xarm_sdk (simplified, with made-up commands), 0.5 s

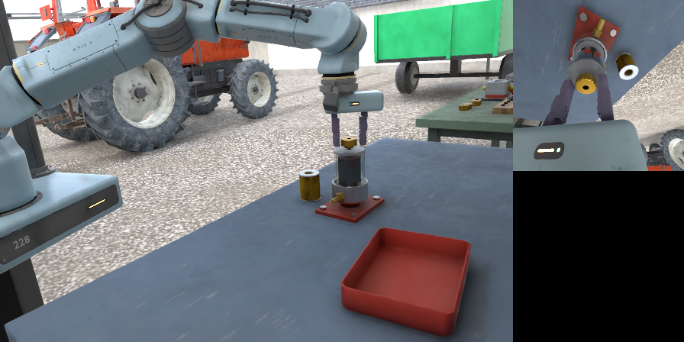R 687 282 143, -1 -1 -100, -95 -31 1, 37. Base. Camera 850 -453 324, -41 86 -30, 91 40 -9
arm.set_servo_cartesian([686.9, 281.8, 143.2, 179.4, -0.3, -72.2])
arm.set_gripper_position(440)
base.move(0.0, 0.0, 0.0)

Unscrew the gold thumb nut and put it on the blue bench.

arm.set_servo_cartesian([691.0, 298.7, 143.0, 179.9, -0.6, -131.6])
base.move(-0.2, 0.1, 0.0)
